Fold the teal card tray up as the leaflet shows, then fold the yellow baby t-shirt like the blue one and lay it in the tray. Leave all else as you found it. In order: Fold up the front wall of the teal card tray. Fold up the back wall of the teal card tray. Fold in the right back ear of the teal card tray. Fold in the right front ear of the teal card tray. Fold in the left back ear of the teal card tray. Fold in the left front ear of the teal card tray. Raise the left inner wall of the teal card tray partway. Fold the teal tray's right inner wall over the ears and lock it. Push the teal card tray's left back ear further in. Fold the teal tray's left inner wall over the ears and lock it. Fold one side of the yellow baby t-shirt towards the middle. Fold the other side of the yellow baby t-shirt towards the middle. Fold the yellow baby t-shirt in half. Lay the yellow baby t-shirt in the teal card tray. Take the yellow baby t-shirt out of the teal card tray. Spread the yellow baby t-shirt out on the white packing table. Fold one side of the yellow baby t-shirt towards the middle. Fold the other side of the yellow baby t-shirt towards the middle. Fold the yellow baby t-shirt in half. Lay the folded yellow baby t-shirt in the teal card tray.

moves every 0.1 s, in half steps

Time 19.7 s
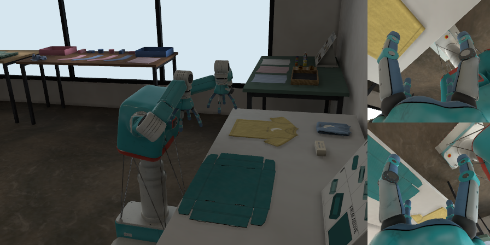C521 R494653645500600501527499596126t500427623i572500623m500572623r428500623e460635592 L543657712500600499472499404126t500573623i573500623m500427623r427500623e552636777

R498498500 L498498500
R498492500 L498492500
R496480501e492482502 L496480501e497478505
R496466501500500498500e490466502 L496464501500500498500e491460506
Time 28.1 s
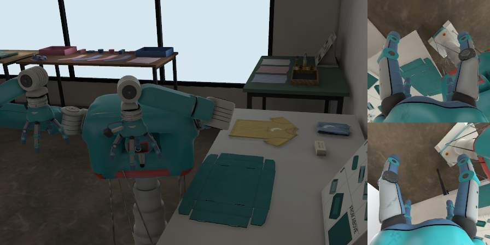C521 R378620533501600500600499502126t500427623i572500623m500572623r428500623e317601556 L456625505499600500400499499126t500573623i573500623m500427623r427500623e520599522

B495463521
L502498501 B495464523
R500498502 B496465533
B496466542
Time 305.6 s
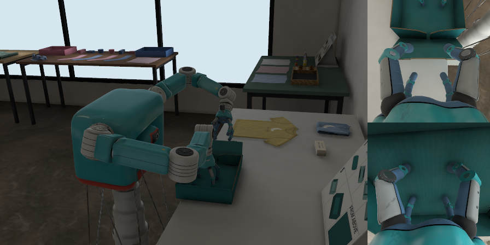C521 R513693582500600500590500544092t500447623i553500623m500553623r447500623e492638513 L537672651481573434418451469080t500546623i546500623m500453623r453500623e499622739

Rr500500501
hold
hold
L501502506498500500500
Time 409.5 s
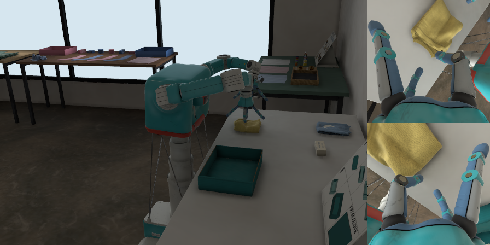C521 R575674710501600505473505404034t500476623i592500612m500524623r404500609e548605641 L592668767484582445477442421040t500526623i592500612m500473623r404500608e562629858

R510548539
R505538519
R500522508
hold
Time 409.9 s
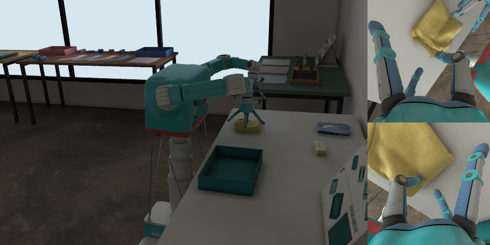C521 R577683715501600506472507404034t500476623i592500612m500524623r404500609e550611646 L592668767484582445477442422040t500526623i592500612m500473623r404500608e562629858

hold
hold
R500502500
R500508500
R499514502
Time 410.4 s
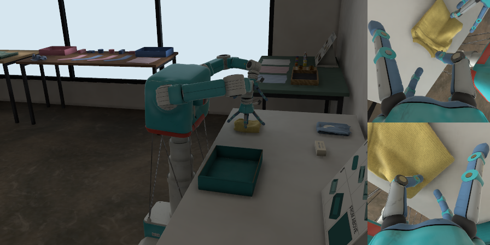C521 R577684715502600506472507404034t500476623i592500612m500524623r404500609e551612647 L592668767484582445477442422040t500526623i592500612m500473623r404500608e562629858

R499518502
R499520502
R499520502
R499518502
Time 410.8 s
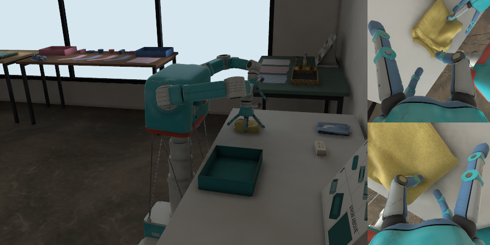C521 R577689716502600506472507404034t500476623i592500612m500524623r404500609e551614647 L592668767484582445477442422040t500526623i592500612m500473623r404500608e562629858

R499512502
R500504500
hold
hold
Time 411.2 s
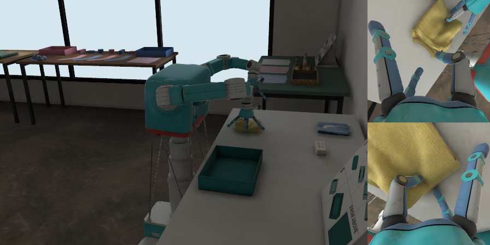C521 R577691716502600506472507404034t500477623i592500612m500524623r404500609e551616648 L592668767484582445477442422040t500526623i592500612m500473623r404500608e562629858

hold
R498498500
R498502500
R498504500
R499504502
R499504502
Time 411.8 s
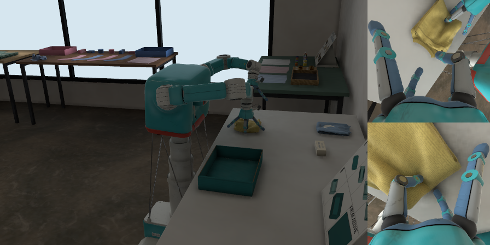C521 R577692716502600507472507404034t500477623i592500612m500524623r404500609e551616648 L592668767484582445477442422040t500526623i592500612m500473623r404500608e562629858

R498506500
Rt500499501
R498504500t500498501
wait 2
R498504499t500497501
hold
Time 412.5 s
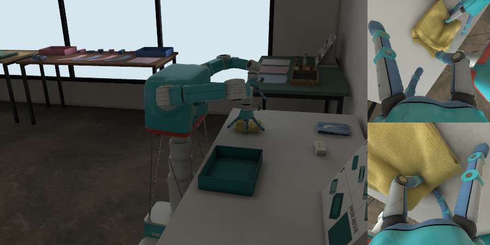C521 R577693716502600507472507404033t500477622i592500612m500524623r404500609e551617648 L592668767484582445477442422040t500526623i592500612m500473623r404500608e562629858

Rt500496501
Rt500496502
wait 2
R498504500t500503501m500495500
R499504504t500504500
R500504506t500504500m500495500
R499504504t500504501m500495500
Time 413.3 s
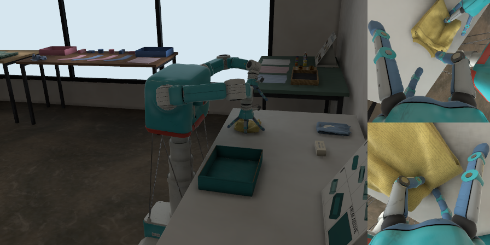C521 R577693717502600507472508404025t500481622i592500612m500520623r404500609e552617649 L592668767484582445477442422040t500526623i592500612m500473623r404500608e562629858

R499504504t500503501m500495500
R499504504t500503501m500495500
R499506504t500504501m500495500
R499504504t500504501m500494500
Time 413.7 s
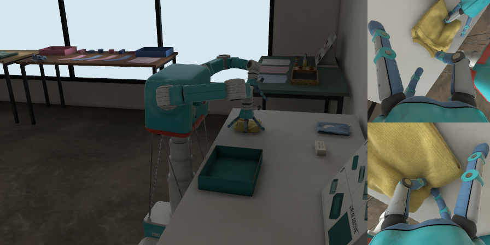C521 R578693718502600507472508404015t500487623i592500612m500515624r404500609e552617650 L592668767484582445477442422040t500526623i592500612m500473623r404500608e562629858

R499504504t500500501m500494500
R501506504t500497500m500493499
R501504504m500492499
R500504506m500492499
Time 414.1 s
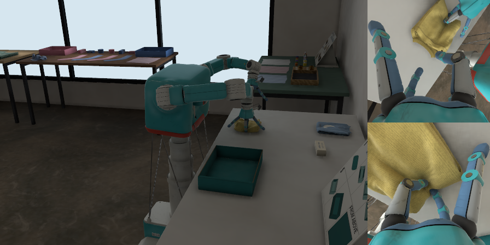C521 R578693719502600507472507404008t500489622i592500612m500510624r404500609e552617651 L592668767484582445477442422040t500526623i592500612m500473623r404500608e562629858

Rm500492499
Rm500491501
Rm500491500
Rt500506498i503500497m500486490r501500501
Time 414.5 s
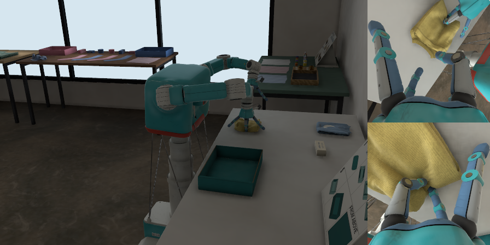C521 R578692719502600507472507404004t500486622i592500612m500503627r404500609e552617652 L592668767484582445477442422040t500526623i592500612m500473623r404500608e562629858

Rt500515492i501500499m500475479r505500504
Rt500521487i498500502m500470469
Ri496500503m500469471r505500504
Ri496500503m500469472r505500504
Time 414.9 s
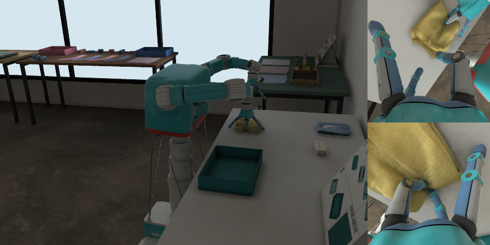C521 R578693720502600507472507404000t500490621i590500614m500503624r408500612e552617652 L592668767484582445477442422040t500526623i592500612m500473623r404500608e562629858

Rt500517489i496500503r505500504
Ri496500503r506500504
Ri498500502r506500504
Rr506500504
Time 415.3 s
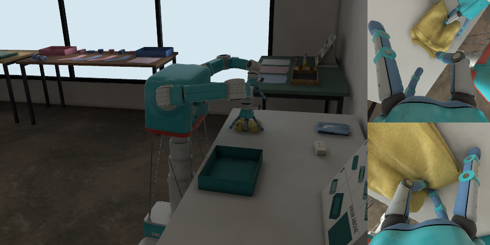C521 R578693720502600507472507404000t500490621i585500617m500503624r415500617e552618652 L592668767484582445477442422040t500526623i592500612m500473623r404500608e562629858

Rr506500503
R499498502r505500503
R500488502
R501474504r504500502
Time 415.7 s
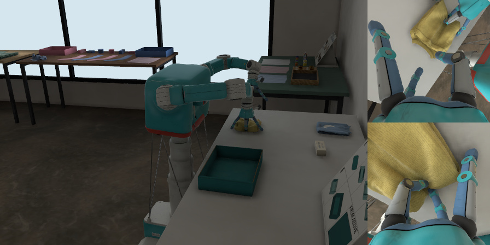C521 R578692720502600506472507404000t500490621i583500619m500503624r421500620e552617652 L592668767484582445477442422040t500526623i592500612m500473623r404500608e562629858

R501464506r502500501
R502460508
R502456508r501500500
R502452508
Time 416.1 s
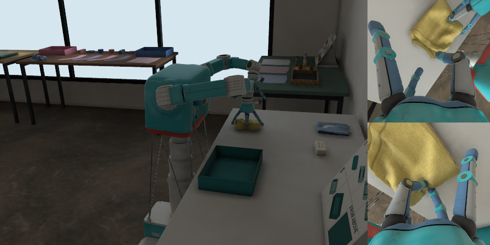C521 R579684721502600507472507404000t500490621i583500619m500503624r423500621e552613652 L592668767484582445477442422040t500526623i592500612m500473623r404500608e562629858

R502448508i501500499r501500500
R502446510r501500500
R502446508
R501446504
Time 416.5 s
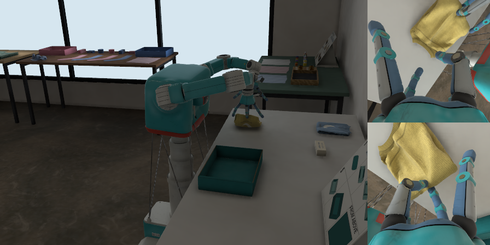C521 R579673723502600507472507404000t500490621i581500620m500503624r425500622e551608654 L592668767484582445477442422040t500526623i592500612m500473623r404500608e562629858

R500448500
R498450499
R498450499
R497450497
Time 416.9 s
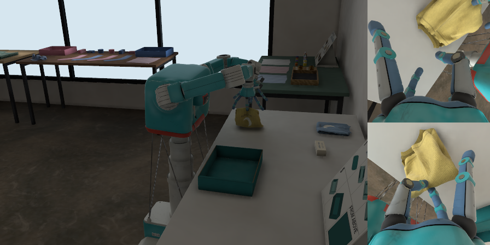C521 R579663723501600507472507404000t500490621i580500620m500503624r425500622e549602653 L592668767484582445477442422040t500526623i592500612m500473623r404500608e562629858

R498452492
R498452490
R495452489
R495458489
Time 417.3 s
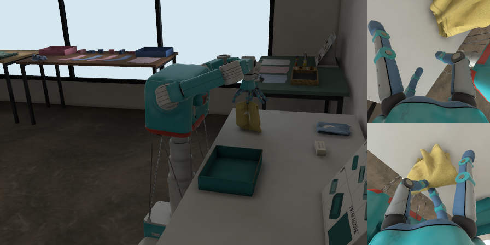C521 R579653721502600507472507404000t500490621i580500620m500503624r425500622e547597651 L592668767484582445477442422040t500526623i592500612m500473623r404500608e562629858

R497476495
hold
hold
hold
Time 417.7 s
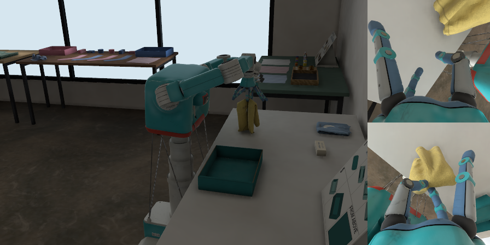C521 R578650720501600507472507404000t500490621i580500620m500503624r425500622e547596651 L592668767484582445477442422040t500526623i592500612m500473623r404500608e562629858

hold
hold
hold
hold
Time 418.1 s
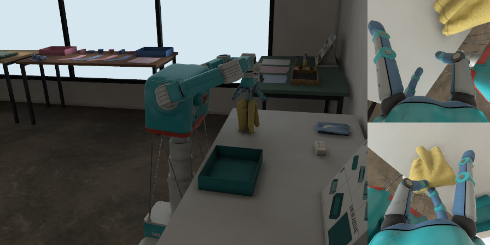C521 R578650720501600507472507404000t500490621i580500620m500503624r425500622e547596651 L592668767484582445477442422040t500526623i592500612m500473623r404500608e562629858

hold
hold
hold
hold
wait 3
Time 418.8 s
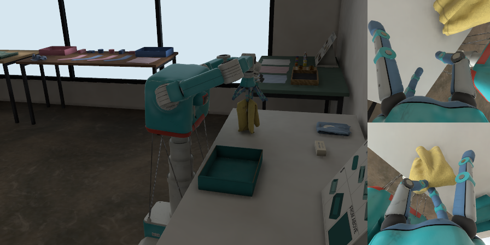C521 R578650720501600507472507404000t500490621i580500620m500503624r425500622e547596651 L592668767484582445477442422040t500526623i592500612m500473623r404500608e562629858

R495486489
R492474475496502499500
R488460460494502500500
R483454451494502501500
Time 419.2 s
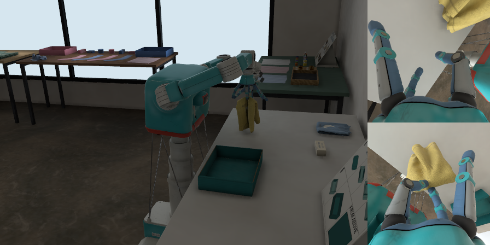C521 R577644714502600504471504404000t500490621i580500620m500503624r425500622e545593647 L592668767484582444477442422040t500526623i592500612m500473623r404500608e562629858

R481456441495502503500
R478464437493502504500
R477472434
R479476431498502500500
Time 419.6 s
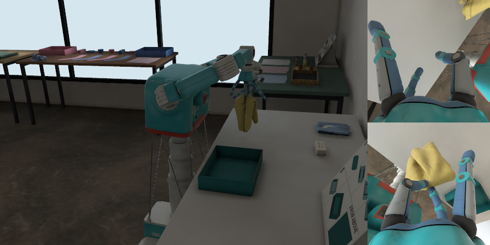C521 R572637699500600500470500405000t500490621i580500620m500503624r425500622e540589637 L592668767484582444477442422040t500526623i592500612m500473623r404500608e562629858

R478480429e466488438
R476482430
R476484430
R478486427498502500500
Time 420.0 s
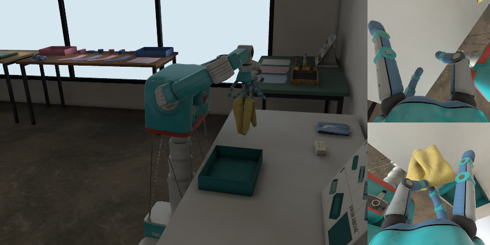C521 R568634684500600500469500405000t500490621i580500620m500503624r425500622e532587623 L592668767484582444477442422040t500526623i592500612m500473623r404500608e562629858

R478488427
R476490430500502500500
R476492430
R476492428
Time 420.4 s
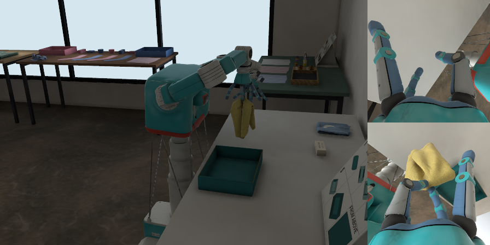C521 R563633668501600500468500405000t500490621i580500620m500503624r425500622e523589611 L592668767484582444477442422040t500526623i592500612m500473623r404500608e562629858

R478494427
R478496429500502502500
R476498430e447506460
R476498428
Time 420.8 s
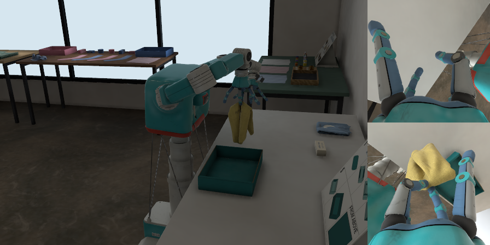C521 R559633652500600501467501405000t500490621i580500620m500502624r425500622e512591600 L592668767484582445477442422040t500526623i592500612m500473623r404500608e562629858

R476496428
R476496430498500500500
R476498428
R476498428
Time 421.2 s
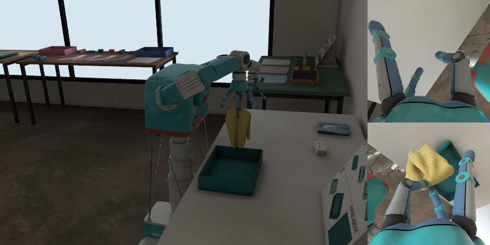C521 R554633639500600500468500405000t500490621i580500620m500502624r425500622e500594593 L592668767484582444477442422040t500526623i592500612m500473623r404500608e562629858

R476496428
R476496428
R476498430
R474498430
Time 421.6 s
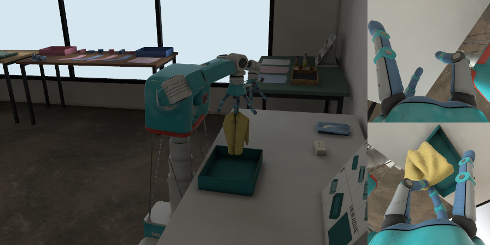C521 R549633621500600500468500405000t500490621i581500620m500502624r425500622e488596589 L592668767484582444477442422040t500526623i592500612m500473623r404500608e562629858

R474496428e446504491
R476496428
R476496428
R476498428
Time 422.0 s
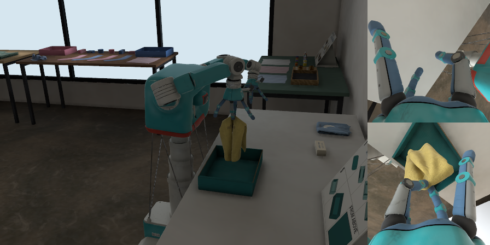C521 R544632605500600500468500405000t500490621i581500620m500502624r425500622e477598587 L592668767484582445477442422040t500526623i592500612m500473623r404500608e562629858

R474498428
R474498430
R474496430
R476498428
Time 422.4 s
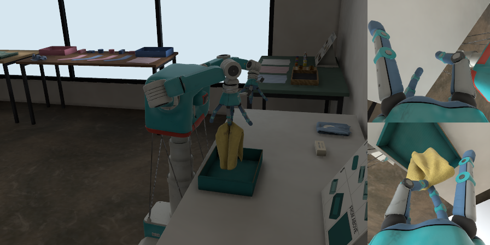C521 R539632590500600500468500405000t500490621i581500620m500502624r425500622e470600586 L592668767484582445477442422040t500526623i592500612m500473623r404500608e562629858

R476498428
R474498428499500502500
R474496428
R474498430
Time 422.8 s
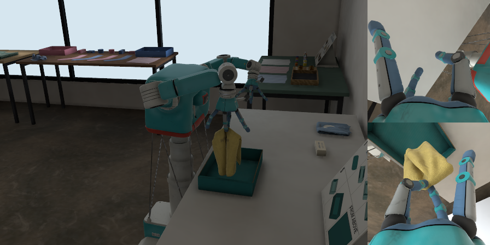C521 R534633576500600500468500405000t500490621i581500620m500502624r425500622e466601586 L592668767484582444477442422040t500526623i592500612m500473623r404500608e562629858

R474498430
R474500428
R474506428
R474510430
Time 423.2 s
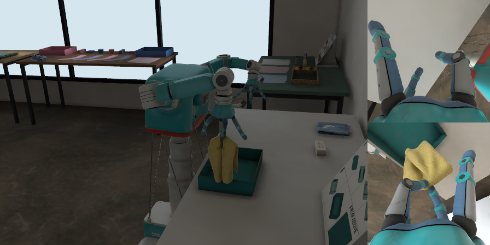C521 R528634559500600500468500405000t500490621i581500620m500502624r425500622e465602586 L592668767484582445477442422040t500526623i592500612m500473623r404500608e562629858

R476520436
R480530445
R486536462
R494532483
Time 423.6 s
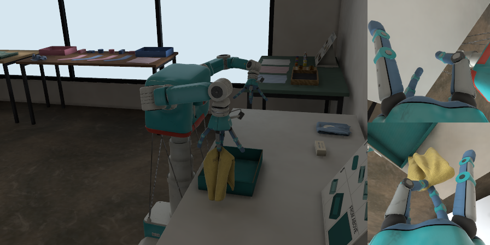C521 R525641548500600500468500405000t500490621i581500620m500502624r425500622e465603586 L592668767484582445477442422040t500526623i592500612m500473623r404500608e562629858

R497518495
hold
hold
hold
